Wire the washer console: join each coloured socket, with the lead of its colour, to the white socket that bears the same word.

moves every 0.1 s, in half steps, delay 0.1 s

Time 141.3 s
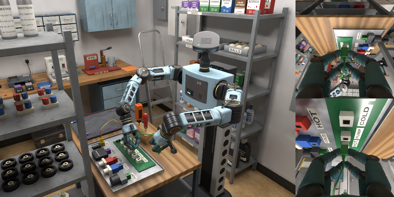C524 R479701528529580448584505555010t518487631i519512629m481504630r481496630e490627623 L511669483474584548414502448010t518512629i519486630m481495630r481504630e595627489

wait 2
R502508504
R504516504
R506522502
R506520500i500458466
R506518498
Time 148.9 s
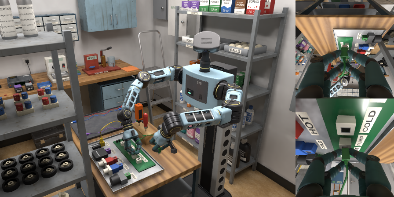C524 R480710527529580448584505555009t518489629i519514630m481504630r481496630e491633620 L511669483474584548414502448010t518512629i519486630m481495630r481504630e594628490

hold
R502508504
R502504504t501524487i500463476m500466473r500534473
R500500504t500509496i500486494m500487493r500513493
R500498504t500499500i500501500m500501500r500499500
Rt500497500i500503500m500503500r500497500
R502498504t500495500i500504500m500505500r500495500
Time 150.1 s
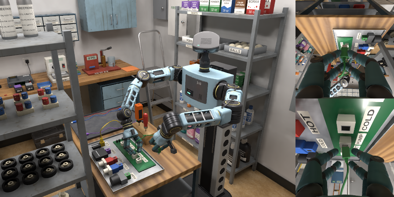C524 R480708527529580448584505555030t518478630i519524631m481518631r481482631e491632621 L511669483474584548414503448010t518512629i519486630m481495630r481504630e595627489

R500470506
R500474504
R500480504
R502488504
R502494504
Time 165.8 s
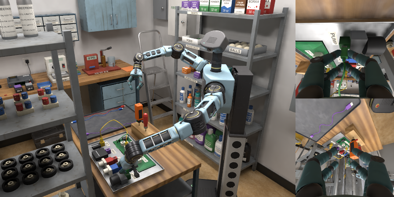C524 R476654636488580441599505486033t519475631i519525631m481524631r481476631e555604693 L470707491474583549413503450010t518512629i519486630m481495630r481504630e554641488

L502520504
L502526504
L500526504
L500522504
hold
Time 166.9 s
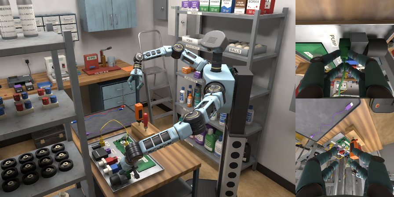C524 R476654636488580441599505486033t519475631i519525631m481524631r481476631e555604693 L470709491475584549413503450010t518511629i519486630m481495630r481504630e553641489

L504488502
hold
hold
hold
R508498508502504498500t500503499i500495499m500495499r500505499 L502504502
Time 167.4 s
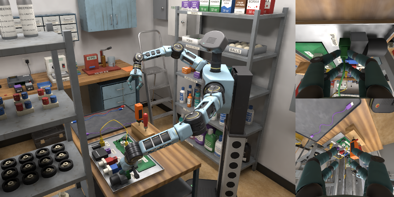C524 R475654636488580442599505486033t519475631i519525631m481524631r481476631e555603693 L470709491475583549413503450010t519511629i519486630m481495630r481504630e555641488

R512498514504510496500t500514496i500478493m500478493r500522493e504502506 L502518504
R518496524506518494500t500505499i500492498m500492498r500508498e512498516 L502520504
R520496530508524492500t500517494i500476489m500476489r500524489e520496524 L502516502
R520496536510528488500t500495503i500509504m500510504r500490504e524490524 L502508502
R522496538512532486500i500511504r500489504e528490526 L502502502t500476487i500537476m500533474r500467474
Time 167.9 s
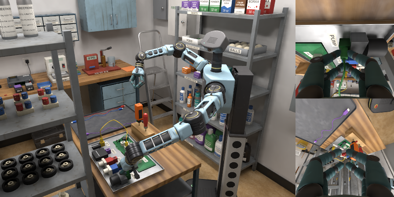C524 R478653640484583446597502475002t519489627i519506625m481507625r481493625e557602696 L470709491474583549413502450010t518511629i519486630m481495630r481504630e554642489

R526494540514534486500t500490504e528488524 L502498502t500492496i500514494m500513493r500487493
R528492542514536486500e528488522 L504496502t500501500i500499500m500499500r500501500
R530492544514536486500e524490520 Lt500503500i500497500m500497500r500503500
R530492544514534486500m500501500e522492518 Lt500505500i500496500m500495500r500505500
R528492542514532488500e518490512 Lt500513501i500490500m500485500r500515500
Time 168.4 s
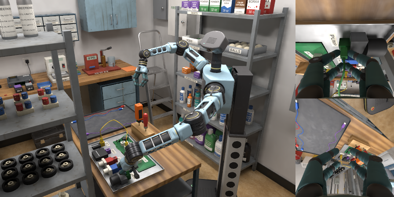C524 R484652650481590460586496449025t519479631i519521631m481521631r481480631e564600702 L470709491475583549413503450016t518514629i519482631m481492630r481507630e554641488

R526494538512530488500e514492508 Lt500513502m500485501r500515501
R520496530510524490500e508498506 L504492498t500506502i500496501r500513501
R514496522506516492500e502502504 L506486492m500493500
R508498512504508496500e498504502 L510472484i500501500
L516460476m500498500
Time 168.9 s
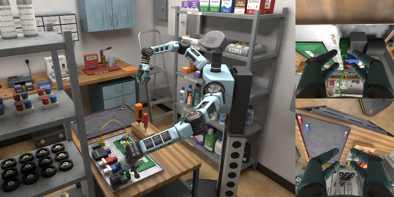C524 R488651657481594471574494433025t519479631i519521631m481521631r481479631e568599705 L471707490474583549413503450033t518524631i519475631m481477631r481523631e555641488

L520442468
L526426460
L528412456
L530402458
L528394460
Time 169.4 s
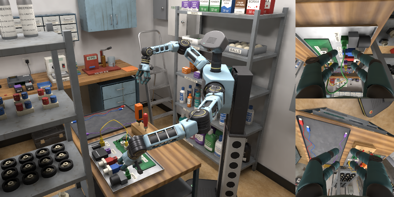C524 R488651657481594472574494433025t519479631i519521631m481521631r481479631e568599705 L475693481474583549413503450032t518524631i519476631m481476631r481524631e559637485

L528388464t501504500i500496500m500496500r500505500
L526384470
L524384482r500504500
L520396508500504500500
L514416538500508500500
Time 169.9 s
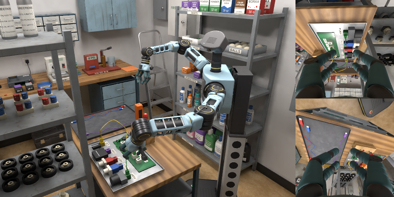C524 R488651657481594472574494433025t519479631i519521631m481521631r481479631e568599705 L481668474474583549413502450040t519528631i519472631m481473631r481528631e563631483

L510444574498514500500
L510466602498516500500
L510480620498518500500
L510486626498520500500
L510490628498522500500e498494502
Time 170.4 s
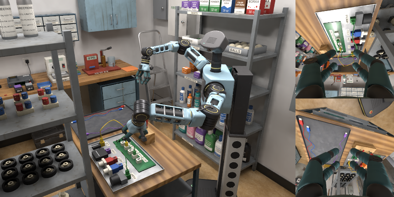C524 R488651657481594472574494433025t519479631i519521631m481521631r481479631e568599705 L483657493479584550409501459040t519528631i519472631m481472631r481528631e567630481

L510492630498522500500e490490506
L510490630498520500500
L510490630498520500500
L510490632498520500500
L510492632500520500500
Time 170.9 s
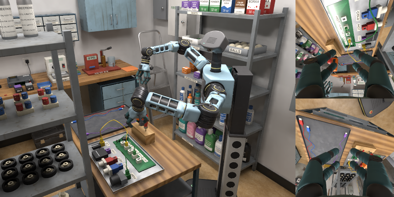C524 R488651657481594472574494433025t519479631i519521631m481521631r481479631e568599705 L484656518486586550404500473040t519528631i519472631m481472631r481528631e565628482

L510492632500520500500
L510490630500520500500
L510490630498520500500e446480536
L510490630498522500500e444476542
L510490630498520500500
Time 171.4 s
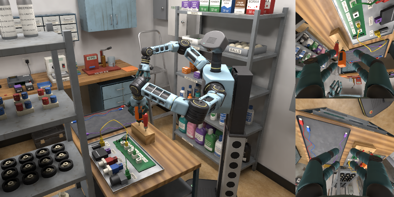C524 R488651657481594472574495433025t519479631i519521631m481521631r481479631e568599705 L486654550495587549401500489040t519528631i519472631m481472631r481528631e555626487

L510490630498520500500
L510490630498520502500
L510490628498520502500
L510492622500520502500
L510492614500516500500
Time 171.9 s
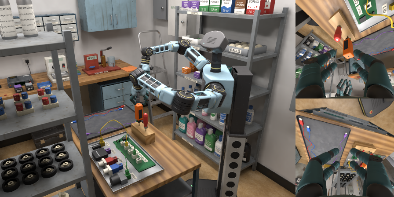C524 R488651657481594472574495433025t519479631i519521631m481521631r481479631e568599705 L487652579502588547400500505040t519528631i519472631m481472631r481528631e542621500

L510494590500514500500
L508496562500510500500e474486548
L504496532
L504498512
hold
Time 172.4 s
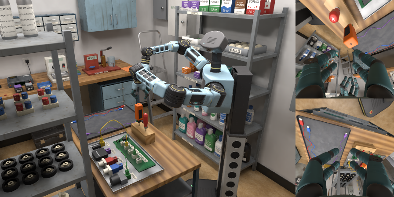C524 R488651657481594472574494433025t519479631i519521631m481521631r481479631e568599705 L488651595507588546401500514040t519528631i519472631m481472631r481528631e534617512

hold
hold
hold
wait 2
R502500498 L500498498
hold
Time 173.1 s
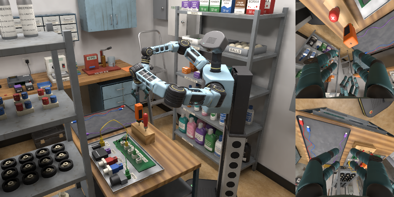C524 R488651657481594472574494433025t519479631i519521631m481521631r481479631e568599705 L488651595507588547401500514040t519528631i519472631m481472631r481528631e534617512

hold
hold
L504500500
hold
B502498501
B506491505
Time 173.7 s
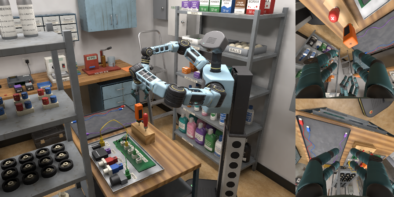C524 R488651657481594472574494433025t519479631i519521631m481521631r481479631e568599705 L488651595507588547401500514040t519528631i519472631m481472631r481528631e534617512

B513481510
B520472516
B527464520
B532457524
B535451527
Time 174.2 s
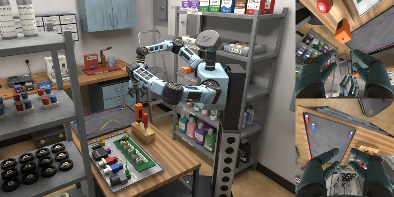C524 R477652665483594471577495437026t519479631i519521631m481521631r481479631e556599715 L480651602504588547400500509040t519528631i519472631m481472631r481528631e531617521

B538448529
B539447529
B538448529
B536451528
B534455526
